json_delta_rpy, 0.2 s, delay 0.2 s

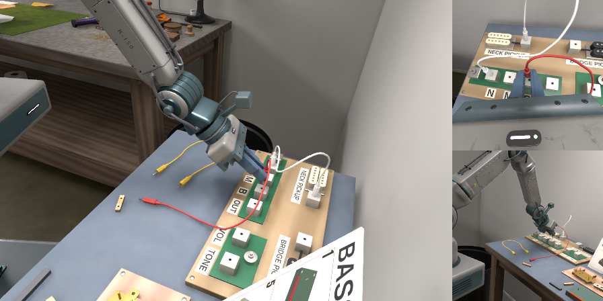R 745 -76 81, 74 -8 -67, -11 -99 0, 10. Camera 660 -571 474, 2 82 -57, 100 3 7

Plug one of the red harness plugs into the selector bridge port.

{"arm": {"position": {"x": -0.6, "y": -0.8, "z": -4.0}, "grip": 0.00}}
